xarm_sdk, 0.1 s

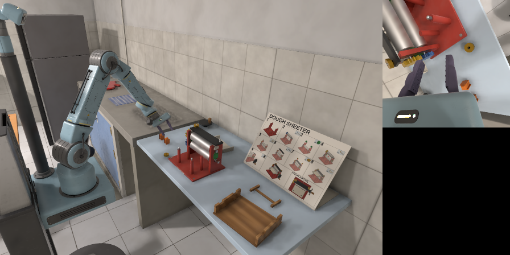R 522 45 146, 24 -59 -77, -81 31 -50, 42. Base. Camera -29 -1004 752, 51 74 -44, 82 -57 1
arm.set_servo_cartesian([522.1, 44.6, 146.1, -146.9, -23.8, -126.0])
arm.set_gripper_position(497)
base.move(0.0, 0.0, 0.0)

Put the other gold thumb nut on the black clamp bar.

arm.set_servo_cartesian([511.3, 49.9, 112.4, -153.5, -37.7, -104.5])
base.move(-0.1, 0.0, 0.0)
